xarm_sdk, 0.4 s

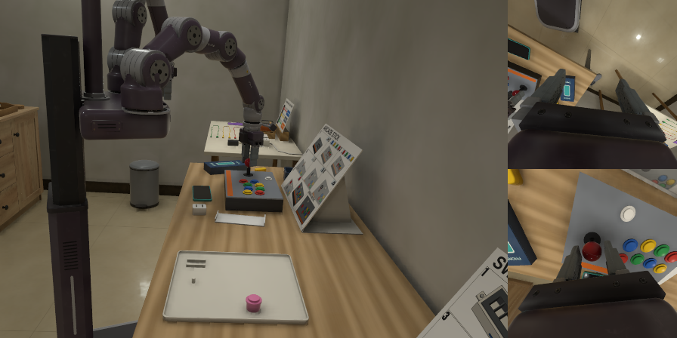R 487 40 967, 0 0 -100, 19 -98 0, 43. L 235 373 1169, 0 0 -100, 0 100 0, 94. Base. Camera -138 -1321 1380, 41 87 -28, 91 -41 7
right.set_servo_cartesian([486.6, 39.5, 966.8, -179.9, 0.1, 10.8])
right.set_gripper_position(391)
left.set_servo_cartesian([234.7, 372.9, 1168.7, 180.0, -0.1, 180.0])
left.set_gripper_position(850)
base.move(0.0, 0.0, 0.0)

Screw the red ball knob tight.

right.set_servo_cartesian([486.6, 40.0, 966.9, -180.1, -0.3, 10.8])
right.set_gripper_position(0)
left.set_servo_cartesian([234.7, 373.0, 1168.6, 180.0, -0.1, 180.0])
base.move(-0.1, 0.1, 0.0)
